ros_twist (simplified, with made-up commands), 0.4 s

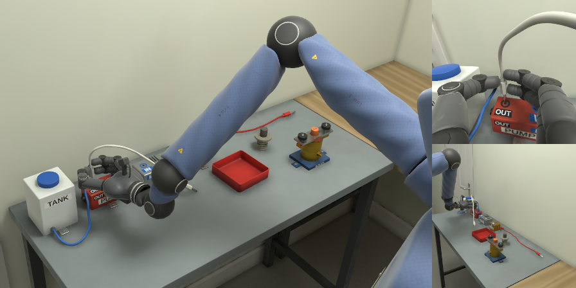R 982 73 120, 99 10 -9, 9 -99 -10, 7, tips 0 -18 159, 15 7 161, -15 16 161. Base. Camera -104 751 1072, 56 -61 -56, -70 -71 6

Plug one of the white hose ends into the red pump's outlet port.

twist: {linear: {x: 0.007, y: 0.000, z: -0.019}, angular: {x: 0.00, y: 0.00, z: 0.00}}
gripper: {position: 0.000}
thumb: {thumb_x: 0.000, thumb_y: 0.000, thumb_z: 0.000}
index: {index_x: 0.000, index_y: 0.000, index_z: 0.000}
middle: {middle_x: 0.000, middle_y: 0.000, middle_z: 0.000}
cmd_vel: {linear: {x: 0.000, y: 0.000}, angular: {z: 0.000}}
